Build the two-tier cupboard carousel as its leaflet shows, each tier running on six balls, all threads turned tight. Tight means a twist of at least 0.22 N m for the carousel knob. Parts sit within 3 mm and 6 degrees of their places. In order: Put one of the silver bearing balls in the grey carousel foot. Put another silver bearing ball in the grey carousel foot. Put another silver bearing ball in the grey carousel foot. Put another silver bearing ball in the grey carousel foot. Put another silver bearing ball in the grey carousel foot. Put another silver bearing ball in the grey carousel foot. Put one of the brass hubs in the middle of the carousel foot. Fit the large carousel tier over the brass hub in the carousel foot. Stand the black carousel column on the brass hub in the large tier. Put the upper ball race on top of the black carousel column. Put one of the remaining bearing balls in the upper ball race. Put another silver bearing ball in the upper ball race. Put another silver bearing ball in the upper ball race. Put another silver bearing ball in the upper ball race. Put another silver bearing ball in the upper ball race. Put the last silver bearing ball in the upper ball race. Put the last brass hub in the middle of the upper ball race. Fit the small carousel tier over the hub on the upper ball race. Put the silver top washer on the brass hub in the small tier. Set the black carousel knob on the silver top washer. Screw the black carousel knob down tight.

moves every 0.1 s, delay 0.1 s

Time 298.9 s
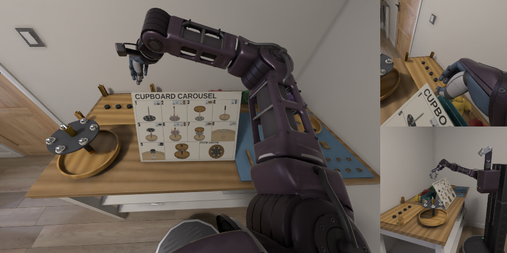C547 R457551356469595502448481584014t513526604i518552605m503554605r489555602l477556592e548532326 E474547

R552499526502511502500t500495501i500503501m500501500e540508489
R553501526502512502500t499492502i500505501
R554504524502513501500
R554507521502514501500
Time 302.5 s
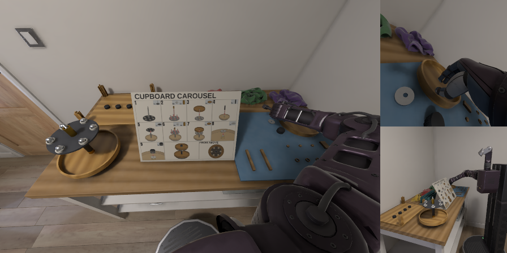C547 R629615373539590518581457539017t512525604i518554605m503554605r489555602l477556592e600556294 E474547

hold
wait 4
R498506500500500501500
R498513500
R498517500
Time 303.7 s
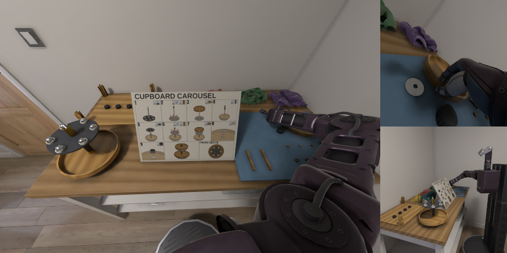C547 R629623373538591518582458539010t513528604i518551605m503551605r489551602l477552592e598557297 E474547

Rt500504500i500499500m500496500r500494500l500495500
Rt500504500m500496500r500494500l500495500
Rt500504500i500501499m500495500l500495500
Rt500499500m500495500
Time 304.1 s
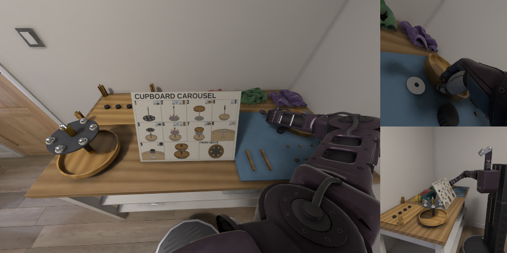C547 R629623373538591518582458539004t513532605i518550606m503546605r489544603l476546592e598558297 E474547

Rt500506498i500495499m500499499
Rt502519491i499489496m500496497
Rt504531483i499483493m501494495
Rt505532481i499482492m501492495r500498499
Rt504530483r501494497 E507499
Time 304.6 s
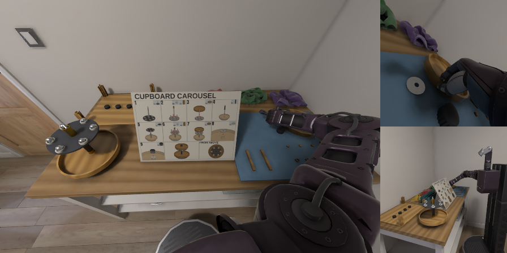C547 R629624373538591518582458540000t514535603i519548605m503545605r489543603l476544592e598558297 E474547

Rm500491495r501493497 E524497
Rt503527484i502482491l501499500 E541495
Ri503481491r501495498l501498499 E544495
Rt502527484r501499499
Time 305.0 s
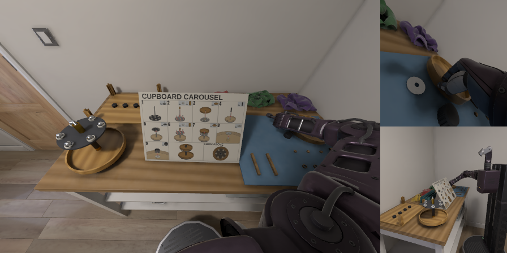C547 R639624363539591515585458533000t514537603i514548605m503545604r489541602l477544592e602558289 E478547

hold
hold
Rt499526485i499479490r500497499
hold
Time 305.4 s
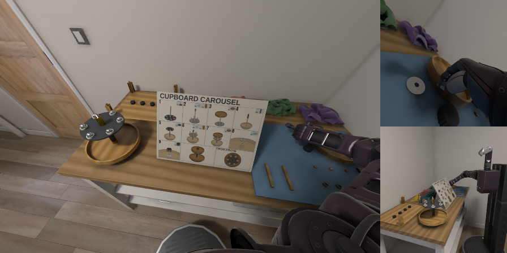C546 R652624347540591511588458524000t516537603i517549605m502544604r490541601l477542591e608558278 E484546

hold
Rt497526485r500499500
Rr500501500
R499495500
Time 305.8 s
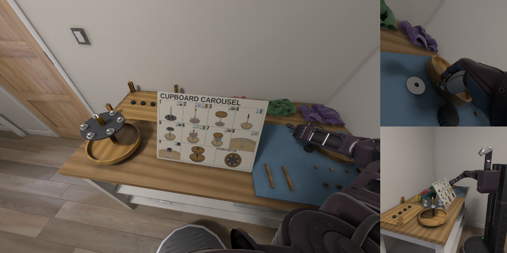C546 R653624347540591511588458524000t516537603i518549606m502544604r489540602l478542591e608558278 E484546

R499491500501500499500
R498487499501500498500t496526485r501498499
R498484499
R499479499500500498500t495526485r501496498l501500500
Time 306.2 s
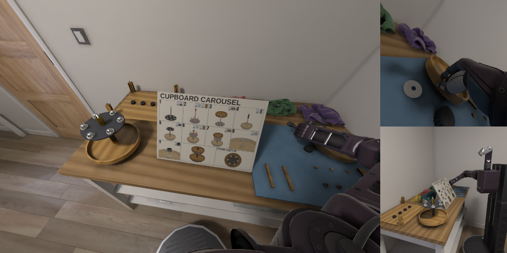C546 R652621347541590512587457524000t516537603i518549606m502544604r490542602l477542591e609557277 E484546

R496473502500498498500
R487466508500492499500
R479459515500486499500
R473455518500481499500t494525485
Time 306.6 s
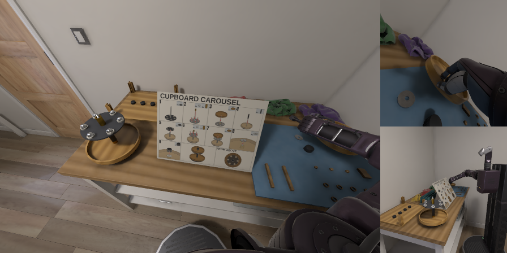C546 R649609349541590514585456529000t516537603i518549606m502544604r490541602l478543591e610555273 E484546

R470455520500480499500
R468455519501479500500
R467457519500479500500
R466458518500479499500
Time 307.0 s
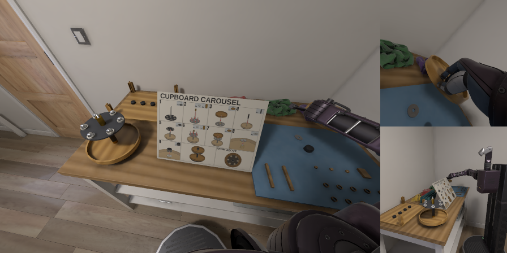C546 R636590358535590527572456554000t515537603i518549606m502544604r490542602l478543591e613552266 E484546

R465459517500480499500
R463460516501480500500
R462462514501480500500t493525485i498479489m502491495
R459464512501479500500
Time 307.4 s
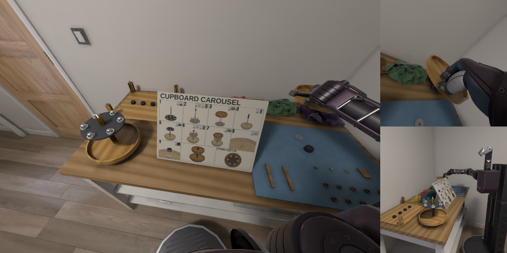C546 R623576365527590534556456570000t515536603i518549606m502545604r490542602l478543591e613551266 E484546

R456465510500479499500
R453467509500479500500
R451471507500480500500t493525486m500492496
R447474503501480500500
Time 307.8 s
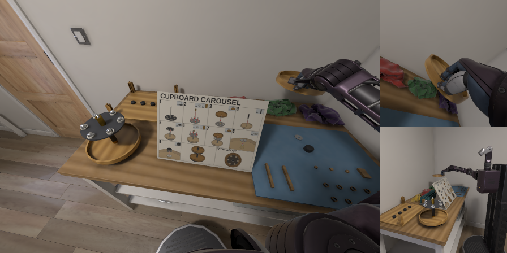C546 R606563369517590540534457583000t515536603i518548605m504545605r490542602l478543591e612550269 E484546

R445477500501480500500
R444480498501481500500
R442483496500481500500
R442485494500482500500
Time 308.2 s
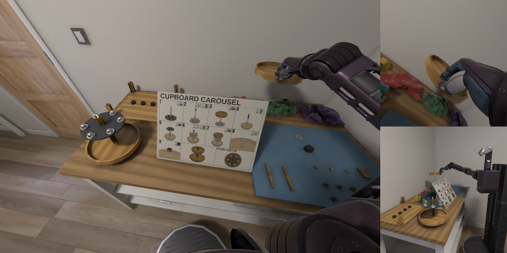C546 R584554369505590544511456589000t514536603i518548605m503545605r490542602l478543591e610550273 E484546

R441488492500483500500
R442490490501484500500e493495514
R441491489501484500500e491494515
R442491488501485500500e490492517
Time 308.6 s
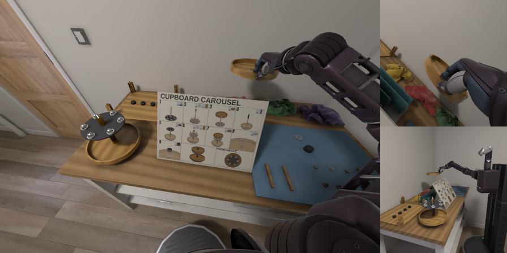C546 R560550366495590544490456589000t514536603i518548605m503545605r490542602l478543591e608549280 E484546

R441492487500485500500
R441492487500485500500
R442493487500485500500m501491494
R442492487500486500500
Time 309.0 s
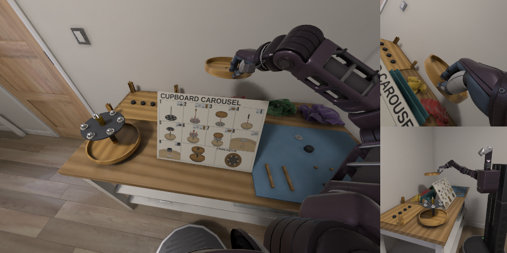C546 R537547361486590541471456585000t514536603i518548605m503545605r490542602l478543591e603545288 E484546

R442491487500485501500
R442490487501485501500m499492495
R443491487501485500500e475490524
R442492486501485500500e472490524
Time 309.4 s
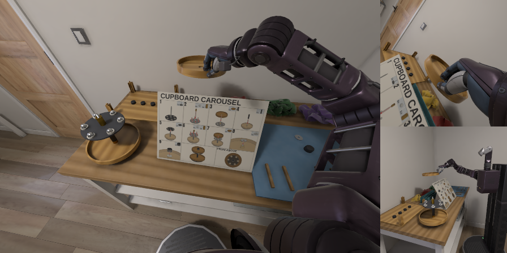C546 R514543356478590538455456578000t514536603i518548605m504545605r490542602l478543591e594542299 E484546

R441493486501485500500i498479489m501491495r501495498e470489523
R442496486500485501500
R442498485500485501500
R442501484501485501500
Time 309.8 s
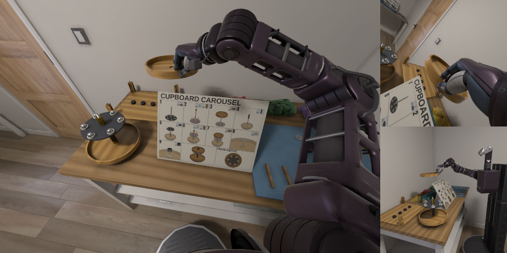C546 R488542350470590531438457565000t514536603i518548605m502545605r490542602l478543591e577538311 E484546

R442504483501485500500
R443508483501485500500
R444513482500486501500e464502514
R446517482501486501500
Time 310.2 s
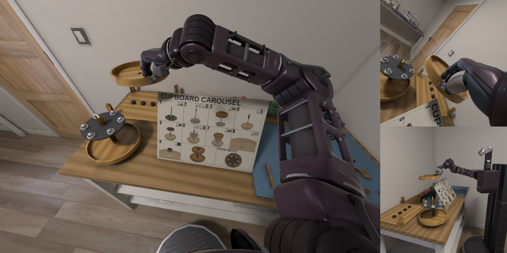C546 R468544344465590525427457553000t514536603i518548605m503545605r490542602l478543591e565538317 E484546

R448521482501486501500
R450524481501486501500
R453527482500488501500
R458528483500489501500
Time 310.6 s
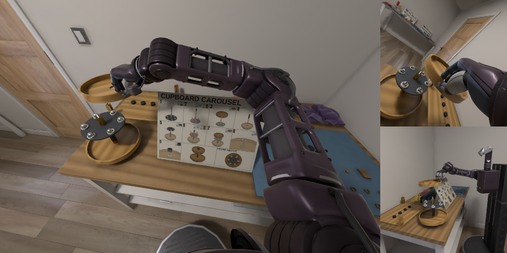C546 R447553337460590518418457538000t514536603i518548605m503545605r490542603l478543591e550541322 E484546

R465527486501491501500
R472524488501493501500
R479522490501495500500
R487518493500496500500m502490495l499500500
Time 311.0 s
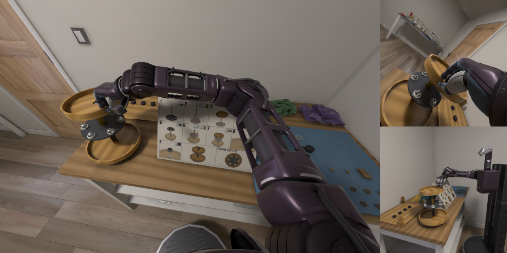C546 R433564332458590513415456528000t514536603i518548605m503545605r490542603l478543591e538548323 E484546

R493514496
hold
R500502499501500501500m499493496l500499500
Re502499500
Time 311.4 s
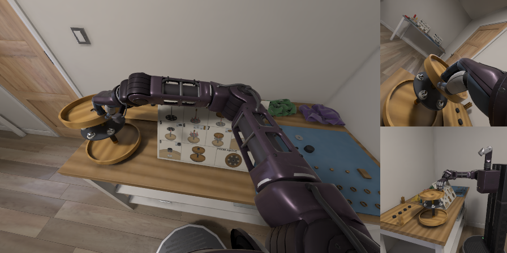C546 R431569330458590512414457526000t514536603i518548605m506545605r490542603l477543591e535551323 E484546

hold
Rm500492495
hold
hold
hold
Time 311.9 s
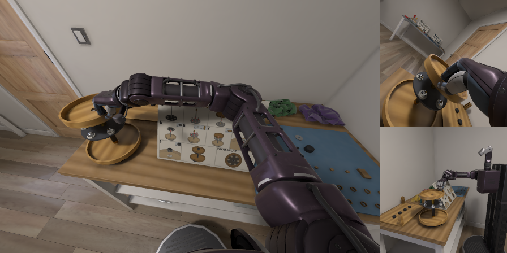C546 R431569331458590512414456526000t514536603i518548605m505545605r490542603l477543592e536551323 E484546

R500499497
hold
hold
hold
R498504498504500502500l501499499
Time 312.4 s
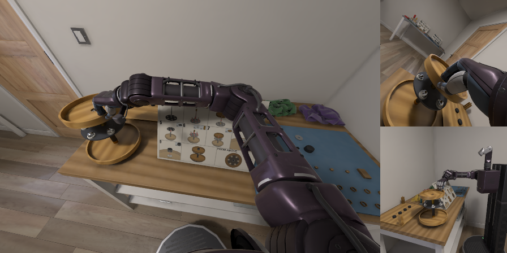C546 R431569330458590512414456526000t514536603i518548605m505545605r490542603l477543592e536551323 E484546

R497509497507500503500
R497512497
R498512498
R499510498
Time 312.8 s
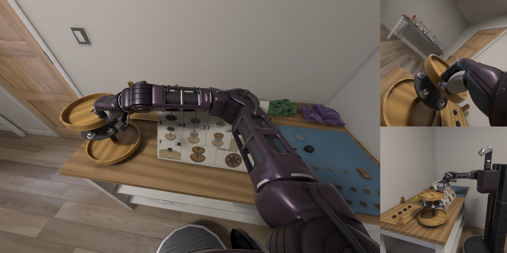C546 R430573330456588517415453523000t514536603i518548605m505545605r490542603l478543591e536555323 E484546

R500509498
R500507499
R500505499
hold
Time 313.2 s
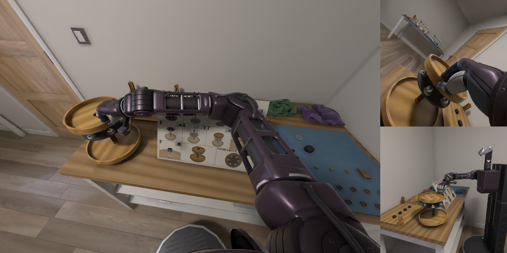C546 R430576330456588517415453523000t514536603i518548605m505545605r490542603l478543591e536558323 E484546

hold
hold
R500499497
R501500497500500500500
R501501497
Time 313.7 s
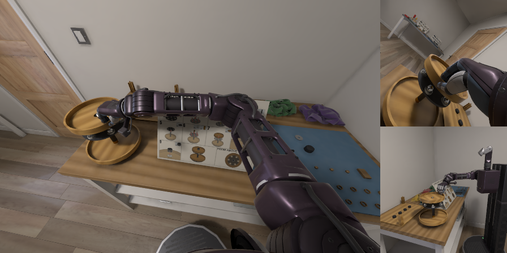C546 R430577330456588517415453523000t514536603i518548605m505545605r490542603l478543591e536558323 E484546

R500503498
R499504498500500500500t495525486l502500500
R499504499
hold
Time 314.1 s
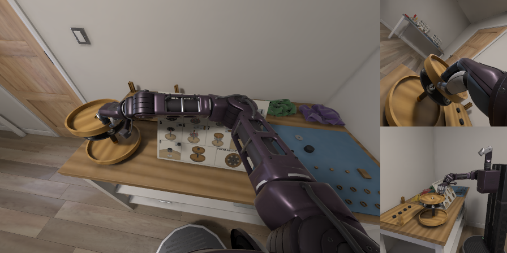C546 R431579330456588517415454524000t514536603i518548605m505545605r490542603l479543591e536559323 E484546

hold
Rm499491495r501495497l499501500
hold
hold
R500502498r501493497l498501500
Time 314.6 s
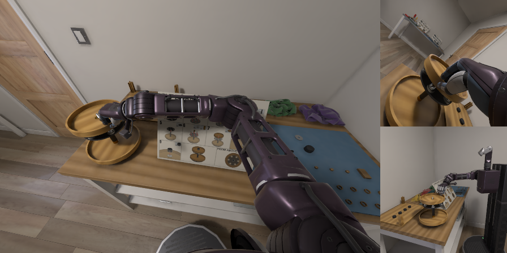C546 R431579330456588517415454524000t514536603i518548605m504545605r490542602l479544591e536560323 E484546

R500505498
R499507498
R499507499r501495497e501501500
R499506499e500501500
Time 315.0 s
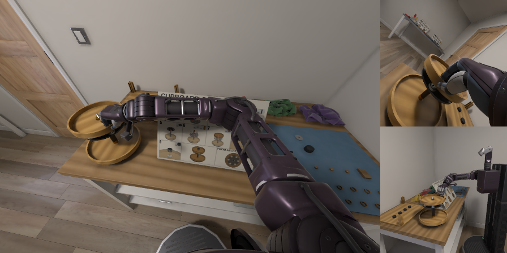C546 R431581329456588517415454524000t514536603i518548605m504545605r490542603l477545591e536561323 E484546

R500503499
hold
Rr501493497
hold
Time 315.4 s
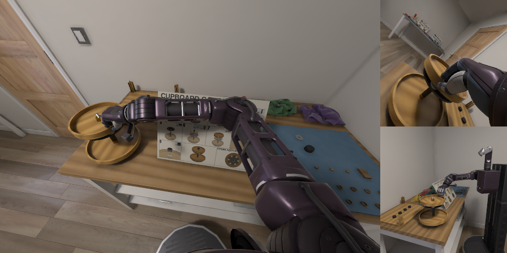C546 R431582330456588517415453524000t514536603i518548605m504545605r490542602l477545591e537561323 E484546

hold
Rr501495497
hold
Rt498519491i499484492m500493496r501497498
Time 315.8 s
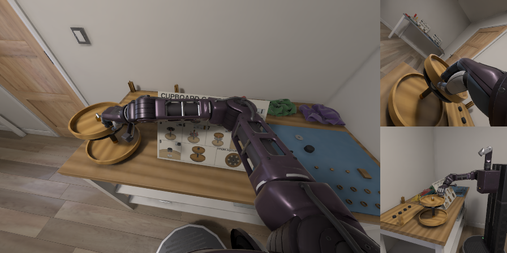C546 R431582330456588517415453524000t514536603i518548605m504545605r489542602l477545591e537561323 E484546

Rt498507498i500494498m500498499r500499500
Rt500499500i500501500m500501500r500501500l500501500
Rt499497500i499503500m500503500r500503500l500504500
R499500498t499495500i500505500m500505500r500503499l500505500
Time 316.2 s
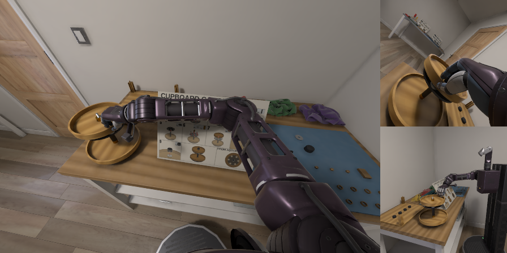C546 R431582330456588517415453524002t515534604i518550606m504547605r489544603l477546591e537561323 E484546

Rt498490500i500507499m500509499r499512499l500508500
Rt498490501i500507500m500507500r500510500l500507501
Rt499494500i500502500l500507501
R500499499t499498500i500499500r501503500
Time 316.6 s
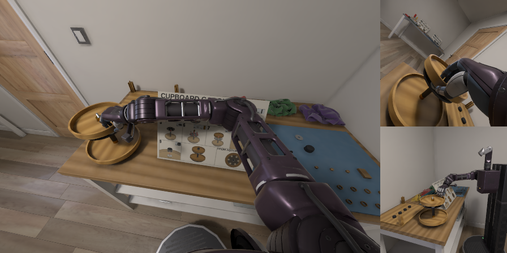C546 R431582330456588517415453523018t513525604i518557605m504554605r489553602l477554592e536561323 E484546

R500495499
R499490499
R499484499
R499480499
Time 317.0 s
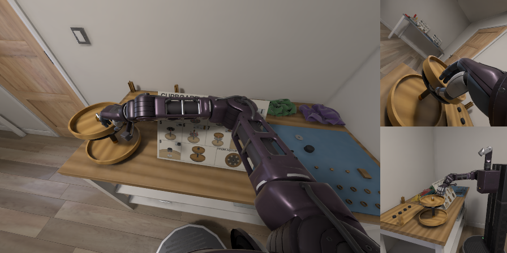C546 R431580330456588517415453523018t512524604i518555605m504555605r489555602l477557592e536560323 E484546

R499478499
R499479498
R500486498
R500494498
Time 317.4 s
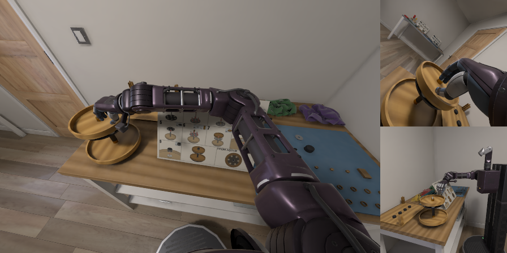C546 R431572330456588517415453523018t512524604i518555605m504555605r489555602l477557592e536555323 E484546

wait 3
Rt500499501i499501501m500499500
Rt500492502i499510502m500494497r500496498l500499499
Rt500480502i497522502m501483480r501485488l503489495
Rt500471500i496528499m501482465r502477469l505479483
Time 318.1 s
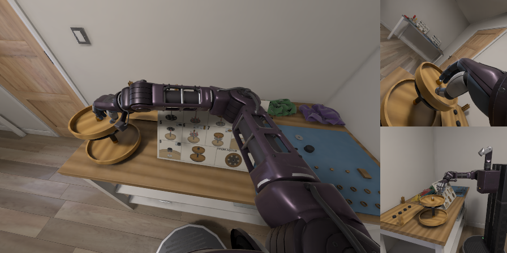C546 R431571330456588517415453523021t512522605i517557606m504553605r489554602l477556592e536554323 E484546

Rt501472497i496524496m502489466r502483461l505478468
Rr501493470l502487464
Ri499506498m500499491r500502485l500497476
Rm500500495r500500495l501500491
